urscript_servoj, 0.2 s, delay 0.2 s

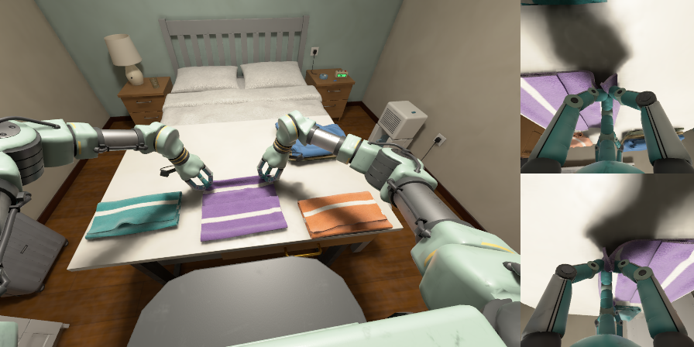R joints 68 27 -73 77 -128 91 48, 585 -102 871, 5 30 -95, -87 47 10, 6, tips 0 -12 146, 7 7 146, -9 4 147. L joints 94 27 -123 80 -81 53 57, 578 124 872, 5 -31 -95, 87 48 -11, 0, tips 0 11 146, 3 -6 145, -6 -4 147. Torso joints 398. Base. Head -8 48. Camera 105 -11 1431, 66 -9 -75, -14 -99 0
servoj([1.1832, 0.4724, -1.2767, 1.3467, -2.2321, 1.5915, 0.8391]) # right
rq_move(245) # right
set_thumb([0.000, -0.012, 0.146]) # right
set_index([0.007, 0.007, 0.146]) # right
set_middle([-0.009, 0.004, 0.147]) # right
servoj([1.6440, 0.4759, -2.1405, 1.3924, -1.4092, 0.9269, 0.9880]) # left
rq_move(254) # left
set_thumb([0.000, 0.011, 0.146]) # left
set_index([0.003, -0.006, 0.145]) # left
set_middle([-0.006, -0.004, 0.147]) # left
set_torso([0.398])
set_base([0.000, 0.000, 0.0000])
set_head([-0.1406, 0.8363])

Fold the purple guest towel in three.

servoj([1.1819, 0.4907, -1.2747, 1.3976, -2.2480, 1.5906, 0.8709]) # right
rq_move(197) # right
set_thumb([0.000, 0.014, 0.129]) # right
set_index([-0.024, -0.014, 0.116]) # right
set_middle([0.027, -0.016, 0.115]) # right
servoj([1.6621, 0.4905, -2.1500, 1.4368, -1.4288, 0.9080, 1.0249]) # left
rq_move(191) # left
set_thumb([0.000, -0.016, 0.128]) # left
set_index([-0.025, 0.014, 0.116]) # left
set_middle([0.028, 0.016, 0.115]) # left
set_base([0.000, 0.000, 0.0002])
set_head([-0.1419, 0.8360])
